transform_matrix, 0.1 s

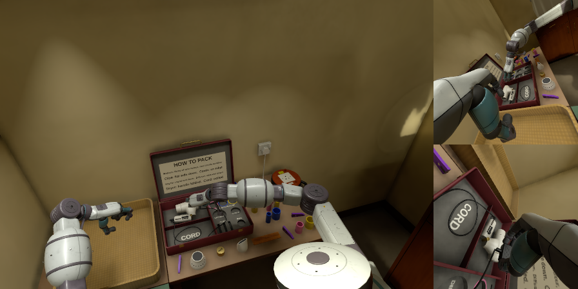R 873 205 139, 56 -14 -82, 25 97 0, 41, tips 20 29 153, 29 89 155, 5 92 155. L 707 587 304, 11 -20 -97, -40 89 -23, 30, tips 24 -23 135, 24 -93 137, 8 -54 93. Base. Camera -149 355 1249, 80 -21 -57, -27 -96 -3
right matrix: -0.793 0.245 0.558 0.873 0.201 0.969 -0.141 0.205 -0.575 0.000 -0.818 0.139; gripper: 0.041; thumb: 0.020 0.029 0.153; index: 0.029 0.089 0.155; middle: 0.005 0.092 0.155
left matrix: -0.912 -0.396 0.106 0.707 -0.410 0.889 -0.203 0.587 -0.014 -0.229 -0.973 0.304; gripper: 0.030; thumb: 0.024 -0.023 0.135; index: 0.024 -0.093 0.137; middle: 0.008 -0.054 0.093
base: 0.000 0.000 0.000

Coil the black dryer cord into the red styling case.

right matrix: -0.791 0.243 0.561 0.839 0.202 0.970 -0.135 0.245 -0.577 0.007 -0.816 0.141; gripper: 0.026; thumb: 0.024 0.072 0.137; index: 0.029 0.057 0.145; middle: 0.006 0.076 0.150
left matrix: -0.912 -0.396 0.107 0.706 -0.410 0.889 -0.205 0.587 -0.014 -0.231 -0.973 0.304; gripper: 0.031; index: 0.024 -0.094 0.137
